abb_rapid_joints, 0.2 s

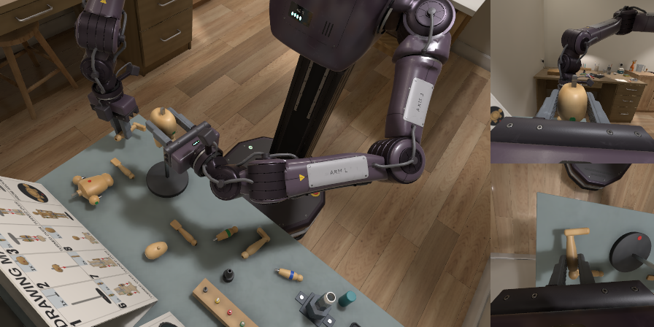R joints 101 46 -122 85 -59 17 -60, 538 -262 58, 1 18 -98, -19 97 18, 18. L joints 54 25 -59 76 -41 41 41, 542 -104 235, -10 -100 0, -100 10 0, 46. Torso joints 721. Base. Camera 887 284 827, -52 -26 -81, -60 79 13
T_ROB_R: MoveAbsJ [100.5,45.8,-122.3,85.0,-58.5,16.8,-60.3], vmax, fine, tool0;
T_ROB_R: g_MoveTo 18.5;
T_ROB_L: MoveAbsJ [54.3,25.0,-58.9,75.6,-41.2,40.8,41.4], vmax, fine, tool0;
T_ROB_L: g_MoveTo 46.4;
Set_torso [720.8];
Set_base [0.0,0.0,0.0];

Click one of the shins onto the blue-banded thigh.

T_ROB_R: MoveAbsJ [99.4,53.1,-120.6,91.5,-48.5,15.9,-69.3], vmax, fine, tool0;
T_ROB_R: g_MoveTo 0.5;
T_ROB_L: MoveAbsJ [54.3,25.0,-58.9,75.6,-41.3,40.8,41.4], vmax, fine, tool0;
T_ROB_L: g_MoveTo 36.5;
